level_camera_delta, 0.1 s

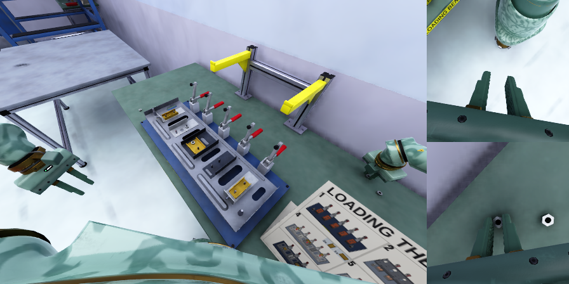R 673 568 264, 35 94 4, 13 0 -99, 15. L -398 429 161, 34 93 -13, -34 0 -94, 24. Base. Head 10 52. Camera 588, 0 79 62, 100 0 0

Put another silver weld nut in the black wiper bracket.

R499495499500500500485 L500500500 B500500500
